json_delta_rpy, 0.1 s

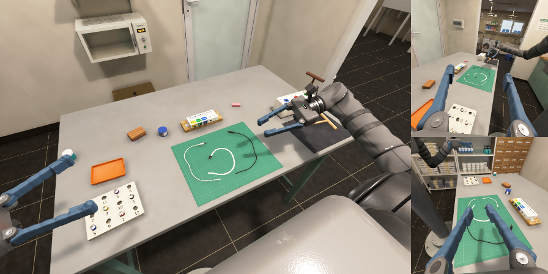R 405 -430 166, 21 92 -33, 97 -16 18, 34. L 381 115 273, 26 -96 -7, -97 -26 -3, 124. Camera 90 -36 623, 60 -31 -74, -46 -89 0

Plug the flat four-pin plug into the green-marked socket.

{"right": {"position": {"x": 7.0, "y": 13.9, "z": -8.9}, "rotation": {"roll": -1.8, "pitch": 0.9, "yaw": 3.8}}}
